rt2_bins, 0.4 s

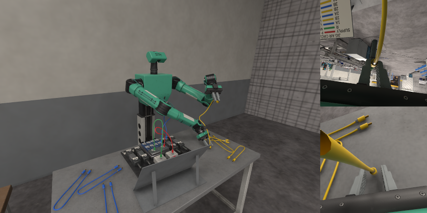R 655 188 31, 72 9 -69, 1 -99 -12, 32. L 725 109 454, 67 -40 -62, 51 86 0, 12. Base. Camera 1347 -788 706, -79 53 -29, 56 83 1

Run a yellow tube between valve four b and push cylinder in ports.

0 125 128 130 128 128 128 180 128 128 128 128 128 128 255 128 128 128
